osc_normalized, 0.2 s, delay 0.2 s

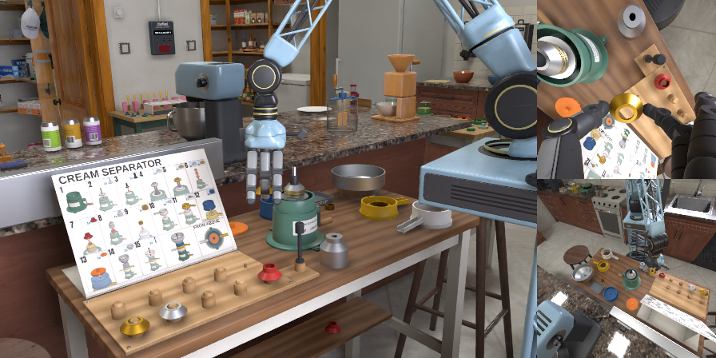R 570 256 193, -1 3 -100, -64 77 3, 54, tips 0 -40 176, 30 113 166, 0 37 178, -30 113 166. Base. Camera -263 1158 573, 65 -71 -28, -74 -67 -3

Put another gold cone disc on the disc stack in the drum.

[0.058, -0.255, 0.109, 0.000, 0.000, 0.000, 0.48, 0.000, 0.000, 0.000, 0.000, 0.000, 0.000, 0.000, 0.000, 0.000, 0.000, 0.000, 0.000, 0.000, 0.000, 0.000]
